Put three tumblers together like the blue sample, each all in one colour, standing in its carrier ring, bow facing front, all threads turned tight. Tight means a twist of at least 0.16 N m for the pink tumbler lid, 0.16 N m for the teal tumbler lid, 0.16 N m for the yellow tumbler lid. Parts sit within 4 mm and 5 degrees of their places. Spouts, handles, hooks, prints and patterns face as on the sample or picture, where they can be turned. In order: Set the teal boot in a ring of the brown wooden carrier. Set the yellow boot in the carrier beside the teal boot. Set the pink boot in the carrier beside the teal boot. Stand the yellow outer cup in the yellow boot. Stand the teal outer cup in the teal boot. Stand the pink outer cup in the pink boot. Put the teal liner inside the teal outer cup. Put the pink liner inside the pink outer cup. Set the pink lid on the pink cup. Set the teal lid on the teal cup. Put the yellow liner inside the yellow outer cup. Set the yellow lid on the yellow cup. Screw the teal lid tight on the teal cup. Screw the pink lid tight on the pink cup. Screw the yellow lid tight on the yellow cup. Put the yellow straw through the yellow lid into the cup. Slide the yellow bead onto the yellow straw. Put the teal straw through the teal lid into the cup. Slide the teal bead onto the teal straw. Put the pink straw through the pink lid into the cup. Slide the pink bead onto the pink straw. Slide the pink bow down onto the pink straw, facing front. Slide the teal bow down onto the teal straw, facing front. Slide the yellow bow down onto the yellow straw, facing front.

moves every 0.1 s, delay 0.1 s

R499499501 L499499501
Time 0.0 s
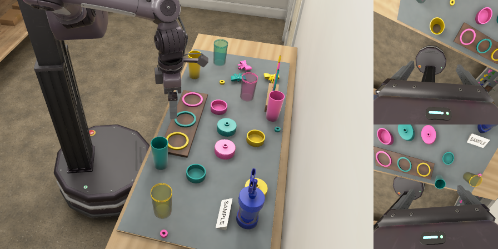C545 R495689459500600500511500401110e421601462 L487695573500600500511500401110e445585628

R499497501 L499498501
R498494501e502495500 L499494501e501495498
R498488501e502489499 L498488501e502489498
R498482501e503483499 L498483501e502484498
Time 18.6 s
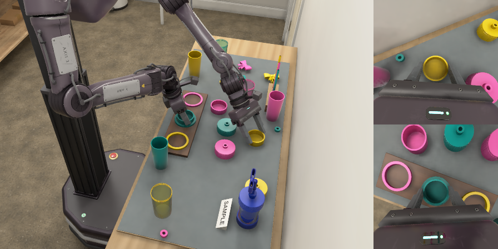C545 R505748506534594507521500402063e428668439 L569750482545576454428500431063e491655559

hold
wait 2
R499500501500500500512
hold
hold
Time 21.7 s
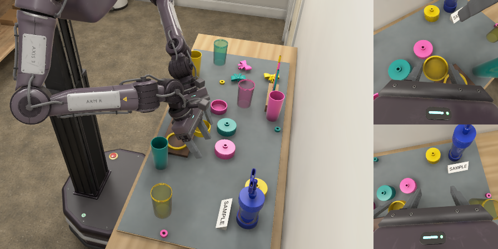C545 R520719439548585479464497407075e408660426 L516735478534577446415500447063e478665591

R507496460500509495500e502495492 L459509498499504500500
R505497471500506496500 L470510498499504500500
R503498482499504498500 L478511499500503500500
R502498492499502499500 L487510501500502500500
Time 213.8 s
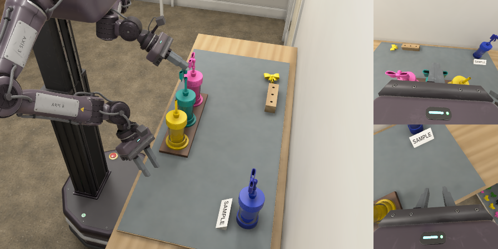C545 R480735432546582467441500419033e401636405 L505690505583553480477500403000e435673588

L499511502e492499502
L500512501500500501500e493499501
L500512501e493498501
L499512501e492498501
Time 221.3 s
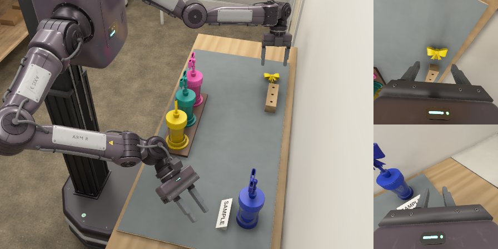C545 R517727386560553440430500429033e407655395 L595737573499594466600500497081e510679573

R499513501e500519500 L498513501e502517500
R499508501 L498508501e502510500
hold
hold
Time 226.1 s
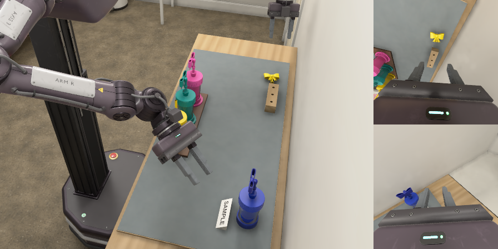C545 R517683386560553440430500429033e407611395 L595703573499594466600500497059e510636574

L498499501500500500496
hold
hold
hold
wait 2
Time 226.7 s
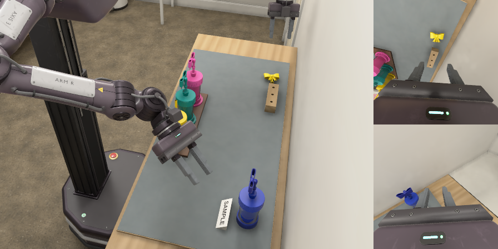C545 R517683386560553440430500429033e407611395 L595703573499594466600500497058e510636574

L497498501500500500497
hold
L498499501500500500497
hold
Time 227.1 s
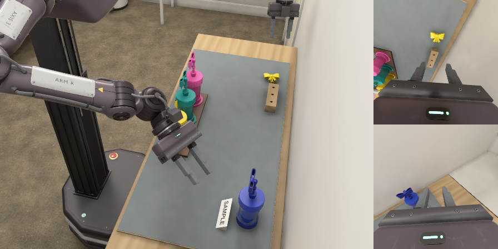C545 R517683386560553440430500429033e407611395 L595703573499594466600501497048e510636574

hold
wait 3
L497498501
hold
L497499501
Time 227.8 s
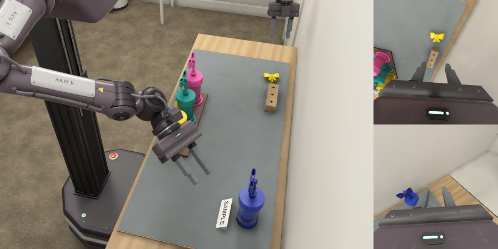C545 R517683386560553440430500429033e407611395 L595703573499594466600501498048e510636574

hold
hold
L498493501500500499532
L497487501
L496482501
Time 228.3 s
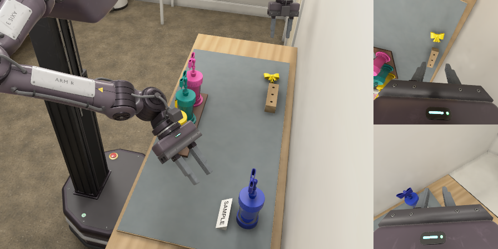C545 R517683386560553440430500429033e407611395 L595702573499594466600500498048e510637573

L496479501
L498482501
L498488501
L498494501
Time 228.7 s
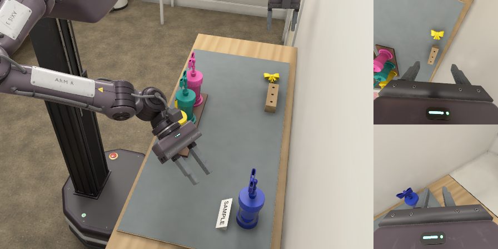C545 R517683386560553440430500429033e407611395 L595694573500594466600500497080e509638573

hold
hold
hold
hold
L499499502
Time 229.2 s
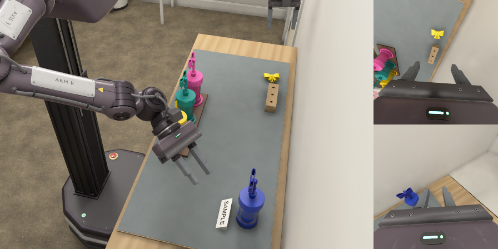C545 R517683386560553440430500429033e407611395 L595693573499594466600500497080e509638573

hold
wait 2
R498500501 L498500501
R498503501e501509501 L498504501e503500500
R499509501e501515501 L498510501e503506500
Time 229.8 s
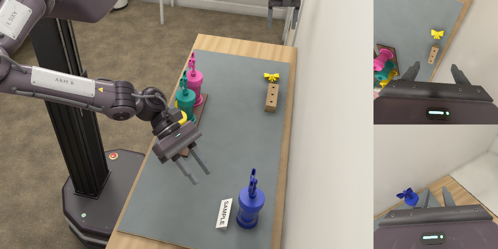C545 R517683386560553440430500429033e407611395 L595693573499594466600500498080e509638573

R499515501e501521501 L498515501e503512500
R500519501e501525501 L499519501e502516500
R499523501e501528501 L499523501e502517500
R499523501e501528501 L498524501e502516500
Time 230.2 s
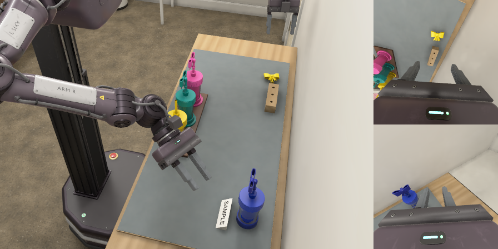C545 R517690386560553440430500429033e407618395 L595700573499594466600500497080e509644573

R499522502e501526501 L498521501e502516500
R499519502e501524501 L498519501e502516500
R499517501e501523500 L498518501e502516500
R499518501e500523501 L498518501e502516500
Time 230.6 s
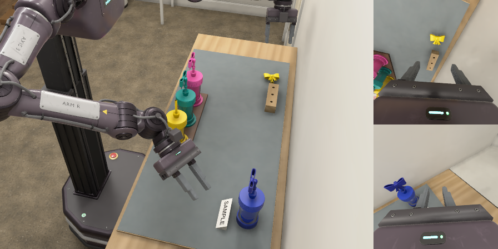C545 R517700386560553441430500429033e407628395 L595710573499594466600500497080e509653573

R499517501e500523501 L499517501e502515501
R499517501e501522501 L499517501e502515501
R499516501e501521500 L498517501e503515501
R499517501e501523500 L498519501e503517500
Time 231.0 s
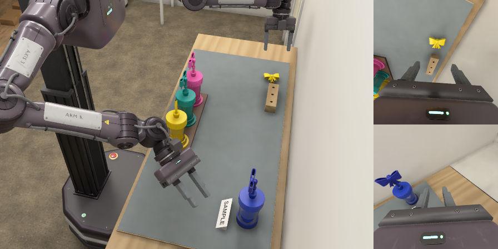C545 R517709386560553441430500429033e407636395 L595718573499594466600500497080e509661573

R499521501e500526501 L498521501e502518501
R499521501e501526501 L498521501e502517501
R499519501e501524501 L498519501e502517501
R499518501e501523500 L499519501e502517501
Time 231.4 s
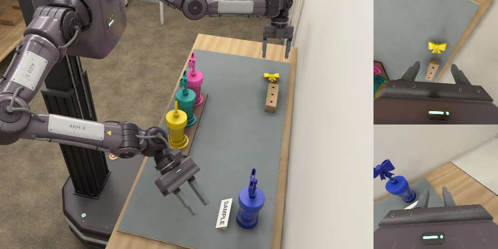C545 R517718386560553441430500429033e407645395 L595728573499594466600500497080e509670573

R499518501e501523500 L499519501e502517501
R499518501e500524501 L498518501e502517501
R499518501e500524501 L498518501e502517500
R499517501e501522500 L498517501e502517501
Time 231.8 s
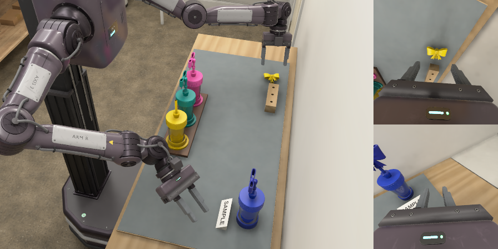C545 R517726386560553440430500429033e407654395 L595736573499594466600500497080e509679573

R499514501e501518500 L499514501e502518501
R499508501e500513500 L499508501e502511501
L498503501
hold
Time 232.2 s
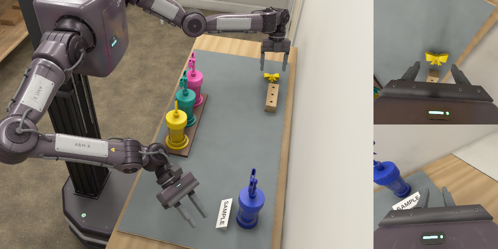C545 R517733386560553441430500429033e407661395 L595743573499594466600500498080e509687573

hold
hold
R499500501
L499500501
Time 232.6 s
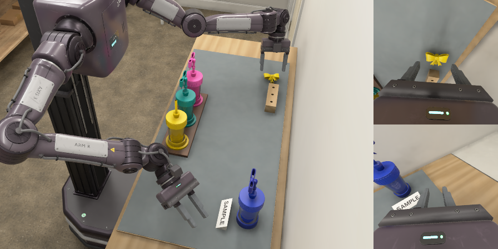C545 R517733386560553440430500429033e407661395 L595743573499594466600500498080e509687573

L499505501
L499512501
L499517501
L499519501500500500477
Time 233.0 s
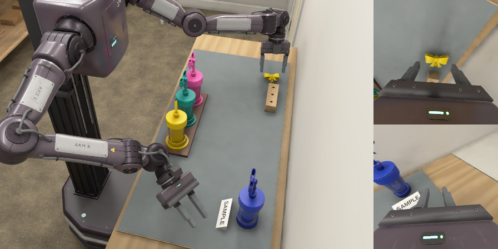C545 R517733386560553440430500429033e407661395 L595746573499594466600500497080e510687573

L499516501
L498511501
L498505501
hold
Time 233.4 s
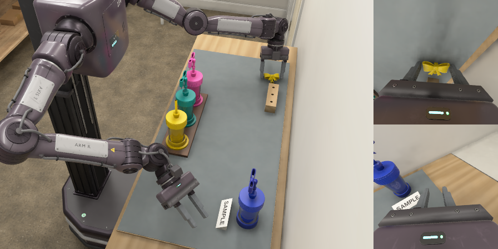C545 R517733386560553440430500429033e407661395 L595753573499594466600500497066e510686574

hold
hold
L498491501
L498484501
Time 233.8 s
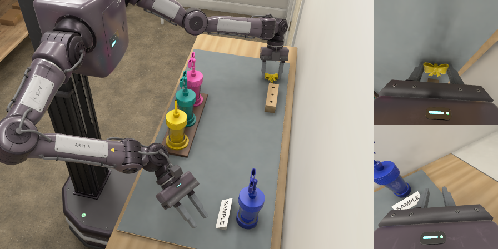C545 R517733386560553440430500429033e407661395 L595753573499594466600500497058e510686574

L498482501
L498484501
L499490501
hold
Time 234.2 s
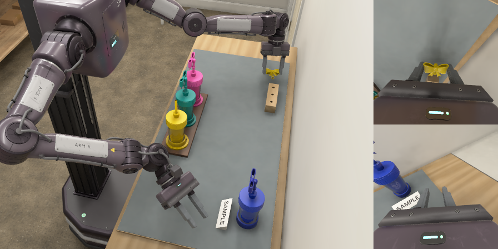C545 R517733386560553440430500429033e407661395 L595746573499594466600500497058e510687573

hold
L498499501
R499496501 L498496501
R499491501e501496501 L498492500e502489501
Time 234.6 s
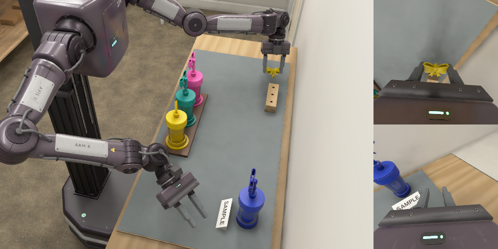C545 R517733386560553440430500429033e407661395 L595745573499594466600500497058e510686573

R499485500e501490501 L498486501e502481501
R499481500e501486501 L498481501e502476501
R498478501e501483500 L498477501e502475501
R499472501e500479500 L498473501e502475501
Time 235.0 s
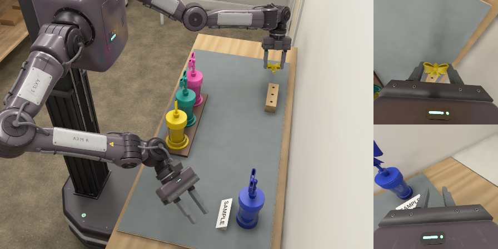C545 R517726386560553440429500429033e407655395 L595739573499594466600500497058e510681573

R499472501e500478500 L498472501e502476501
R499476501e501481500 L498477501e502476501
R499478501e501484500 L499479501e502476501
R499480501e501486501 L499481501e502476501
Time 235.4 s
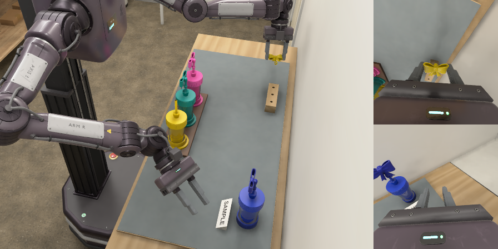C545 R517715386560553440430500429033e407644395 L595728573499594466600500497058e510671573

R499480501e501485501 L498480501e502476501
R499479501e501484500 L498479501e502476501
R499477501e501483500 L498478501e502476501
R499477501e501483500 L498478501e502476501
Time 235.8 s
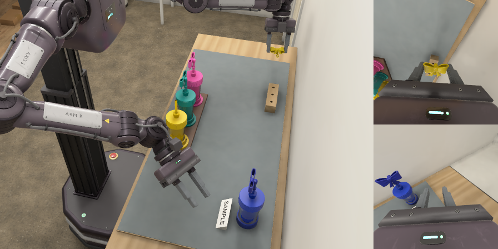C545 R517706386560553440430500429033e407635395 L595719573499594466600500497058e510662573

R499478501e501484501 L498478501e502476501
R499479501e501485501 L498479501e502476501
R499480501e501486501 L498480501e502476501
R499479501e501485501 L498480501e502476501
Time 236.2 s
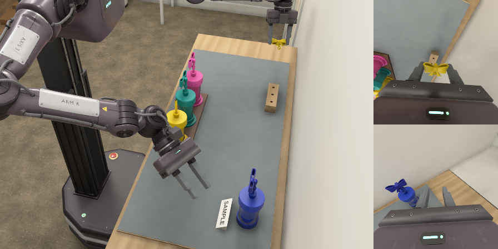C545 R517697386560553440430500429033e407626395 L595709573499594466600500497058e510653573

R499478501e501483501 L498479501e502475501
R499477501e501482500 L498477501e502475501
R499477501e501483501 L498478501e502475501
R498482501e500487501 L498482501e503474501
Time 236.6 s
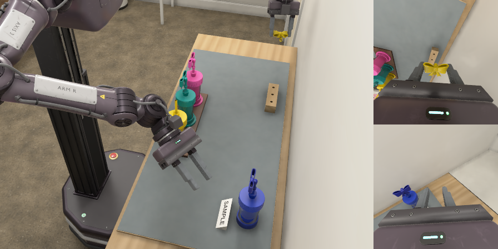C545 R517687386560553440430500429033e407616395 L595700573499594466600500497058e510644573

R498488501e501492501 L498488501e503478501
R499493501 L498493501e502487501
Le502494501
hold
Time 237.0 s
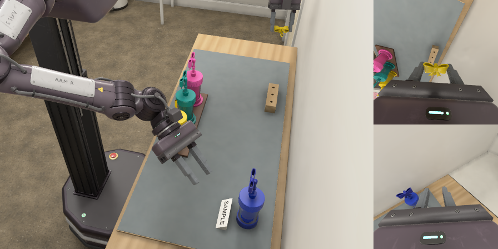C545 R517683386560553440430500429033e407611395 L595696573499594466600500497058e510636573

L499498501
hold
hold
L492498500503501498500
